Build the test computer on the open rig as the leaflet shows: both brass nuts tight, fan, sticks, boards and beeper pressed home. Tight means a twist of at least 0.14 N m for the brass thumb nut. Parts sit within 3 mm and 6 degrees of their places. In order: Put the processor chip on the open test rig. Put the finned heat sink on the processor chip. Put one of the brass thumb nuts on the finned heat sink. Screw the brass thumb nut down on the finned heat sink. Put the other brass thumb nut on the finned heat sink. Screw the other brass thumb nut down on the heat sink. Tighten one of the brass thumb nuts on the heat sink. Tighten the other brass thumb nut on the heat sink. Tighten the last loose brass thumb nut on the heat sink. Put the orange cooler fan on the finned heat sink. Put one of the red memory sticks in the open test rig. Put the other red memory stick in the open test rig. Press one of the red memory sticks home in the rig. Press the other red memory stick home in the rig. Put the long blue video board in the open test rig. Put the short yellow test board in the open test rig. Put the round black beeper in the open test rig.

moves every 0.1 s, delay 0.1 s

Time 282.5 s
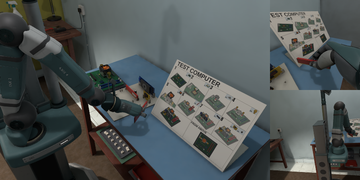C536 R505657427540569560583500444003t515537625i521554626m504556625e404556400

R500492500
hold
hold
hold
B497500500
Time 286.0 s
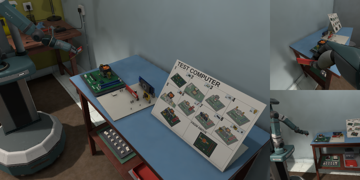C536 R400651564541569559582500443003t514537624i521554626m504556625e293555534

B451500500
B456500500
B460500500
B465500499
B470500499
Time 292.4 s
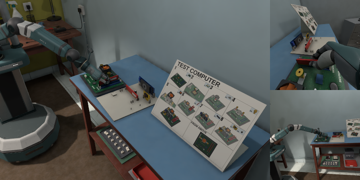C536 R459669506563569535543507410002t516537624i521554626m504556625e334602538

Rt500498500i500502500m500502500
Rt500496499i500504499m500504499
hold
Ri500503500m500502500
Ri500504500
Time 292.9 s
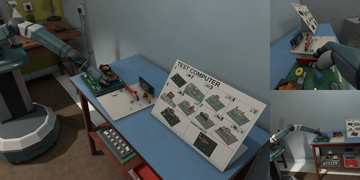C536 R459671506562569536543507410010t516533624i522558625m504560625e334603538

Rt499500500
R500498500i499501500
R500491500
R500483500t500497500i500503500m500503500
R499476500i500503500
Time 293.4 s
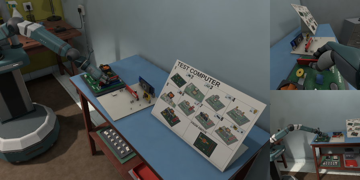C536 R459668506563569536543507410012t515533624i521560625m504560625e334602539

R499480500m500503500
R500490500
hold
hold
hold
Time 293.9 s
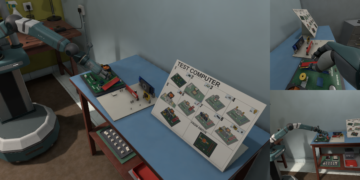C536 R459661506562570536543507410018t515530624i521563625m504563625e332599539

hold
hold
B503500500
B512500500
R500501499 B525500501
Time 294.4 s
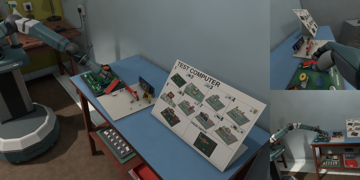C536 R460661505563569536543507410018t515530624i521563625m504563625e332599539

B539500502
B551500503
B558500504
B562500504
B562500504
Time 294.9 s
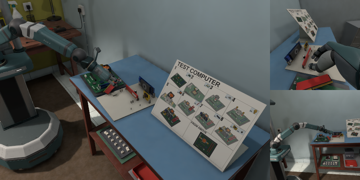C536 R475661487562569536544507410018t515530624i521563625m504563625e345599522

R500501500 B558500504
B550500503
B540500502
B527500501
B513500501
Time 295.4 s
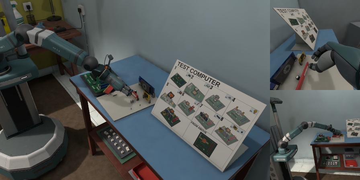C536 R492661468562570537545507411018t515530624i521563625m504563625e363599500

hold
hold
hold
hold
hold
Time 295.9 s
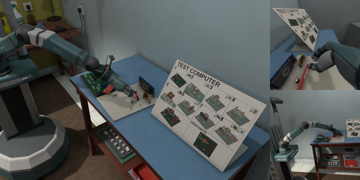C536 R493661467562569537545507411018t515530624i521563625m504563625e365599498

hold
R488503516495492510500t500490501i500510500m500510500
R476506532490483519500t500489501i500512500m500512500
R470505539488479522500
R471507539489477522500i500504500m500504500
R472508539490476522500
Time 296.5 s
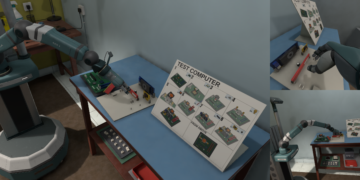C536 R484663478538584537559508420038t515521625i521574626m504574625e363593502

R472508540491475521500
R472508539491474520500
R474508537493475519500
R483505523496484512500
R494503509499494505500
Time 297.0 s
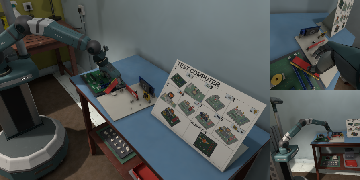C536 R468667497490595528583524450041t515519625i521575626m504575625e362591508

R499501502
hold
hold
hold
R500501501
hold
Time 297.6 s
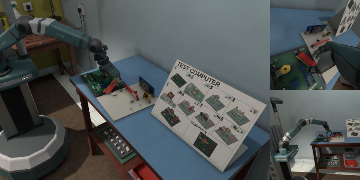C536 R466668499484595526585527454041t515519625i521575626m504575625e363591509

hold
R500501500
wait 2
R500506500500499501500
R501511499499498501500
R502513499500498501500
R501511499500499501500
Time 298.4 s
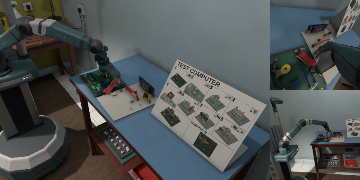C536 R466670499483595526585527455041t515519625i521575626m504575625e364592509

R500508500
R499507501
R499507501
R499507501
R499505501
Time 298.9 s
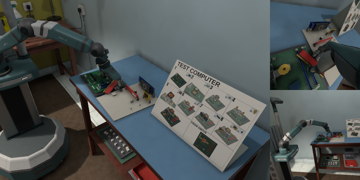C536 R466674499482595526585528456041t515519625i521575626m504575625e365594509

hold
hold
Rt500508499i500495500m500495500
hold
Ri500494500m500495500
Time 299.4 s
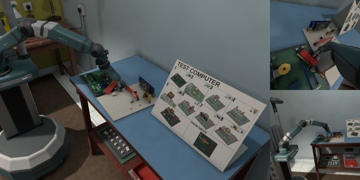C536 R466675500482595526585528456035t515523625i521572626m504573625e365594509

Rt500499500i500497500m500501500
Rt500503499i500497499m500500499
Rt500508499i500496499m500498500
Rt501510498i500495499m500497500
hold
Rt501509498i500493499m500497499
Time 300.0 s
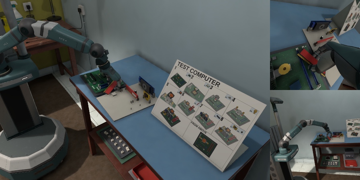C536 R466675500482595526585528456030t515525624i521570625m504571625e365594509

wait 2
R500497500
R500492500
R499483500
R499477500m500498500
R500482500t500503500i500498499m500498500
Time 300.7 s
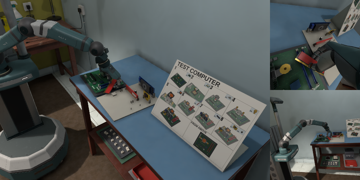C536 R466671500482595526585528456018t516533623i521564625m504568624e364593509

Ri500498499m500498500
Rt499498502i500498501m500497501
Rt499498502i500500502m500497501
Rt499500501i500499501m500496500
Rt499503500i500495500m500495500
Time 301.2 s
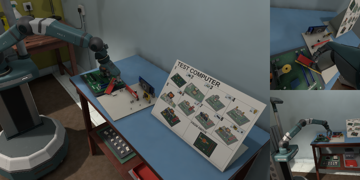C536 R466667500482595526585528456015t516533624i521562625m504565625e363592509

Rt500504500m500495500
Rt500504500i500495500m500496500
Rt500503500i500495500m500495500
Rt500504500i500495500m500495500
Ri500495500m500495500
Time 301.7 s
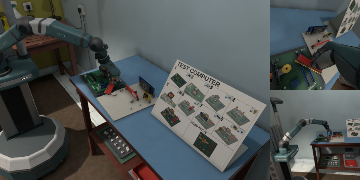C536 R466667500482595526585528456004t515537624i521556626m504558625e363592509

Ri500498500
Rt499491502i500512503m500493494
Rt500476503i499532503m501486477
Rt500463502i498545500m502488460
Rt501462498i496539495m501497459
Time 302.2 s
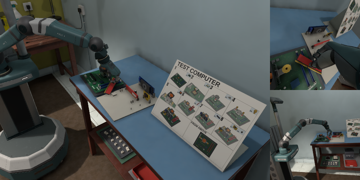C536 R466667500482595526585528456010t515531626i521566629m505546616e363592509

Rt501472496i495523495
Rt500482496i496511496
Rm500502497
Ri499503499
hold
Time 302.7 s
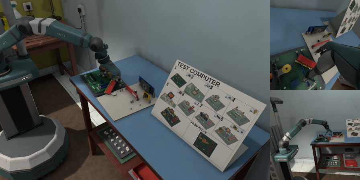C536 R466667500482595526585528456069t515489623i516602625m506543575e363592509

hold
B507500500
B520500500
B535500500
B547500499
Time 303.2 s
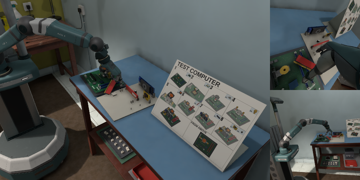C536 R468666497482595525585528456072t515488623i515605624m506544575e366592507

B555500499
B559500499
B559500498
B555500498
B546500499
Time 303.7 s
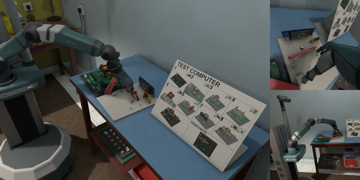C536 R486667474482595526585528456072t515488623i515605624m506544575e383592484

B534500499
B520500499
hold
hold
R499500500
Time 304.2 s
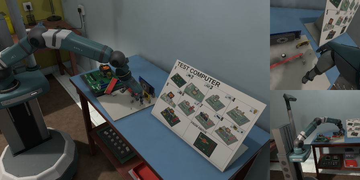C536 R495667460482595526585528456072t515488623i515605624m506544575e393592471

hold
hold
hold
R485503519500498499500t500504501i500496501
R470506537500496498500t500511501i500489501
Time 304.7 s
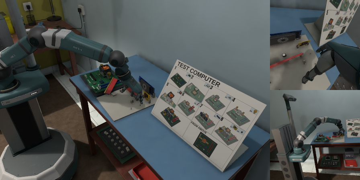C536 R495667461482595526585528455072t515488623i515605624m506544575e392592471

R462505546500495497500t500514501i500488501
R463506545500494497500t500512498i500487495
R464507545501494498500t500511493i500487488
R463507546501494498500t500512485i500487483
R463507546501493498500t501510485i501490488
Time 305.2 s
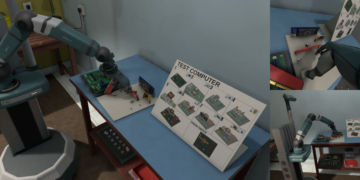C536 R477669482484596525590524464044t515506622i515585620m506544575e378575480

R466506543501493498500t500505491i501497494
R479504528t500503496i500502500
Rt500503498i500499499m500500499
hold
R500501501t500501500i500499499
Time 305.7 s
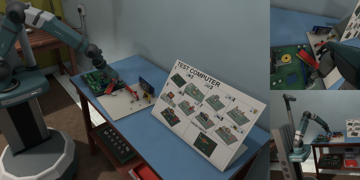C536 R464672499485596524594521472029t516516608i516578608m506544574e369569486

R499501501500499500500t500501499i500499500
R500506500500499501500m500500501
R501511500500500502500
R501512501500500502500
R500510501
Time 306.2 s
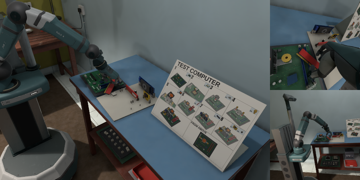C536 R464674499484596524593523472026t516518606i516575608m506544574e371570486

R500508501500500501500
R499507500
R499507501
R499507501
hold
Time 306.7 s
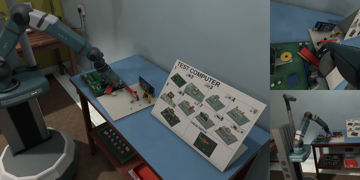C536 R464678500482595524593525473026t516518606i516575608m506544575e373571486

hold
R499501500t501504500i501495500
hold
Ri501495500
Rt500502500i500495500
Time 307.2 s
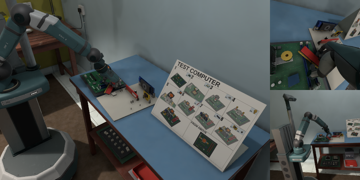C536 R464679500482595524593524473022t517521606i517572608m506544575e373571487

Rt500502500i499500500
Rt500503500i500501500
Rt500503500
Rt500499500i500499500
Rt500501500i500496499m500500499
Rt500503499i501494498m500500497
Rt500504499i501494498
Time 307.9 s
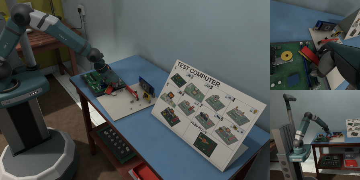C536 R464679500482595524593524473018t517524606i517571608m506544574e373571487

Ri501494498m500500497
Rt500504499i501494498m501500497
Ri501496499m501500497
Rm500500497
Rm500500497
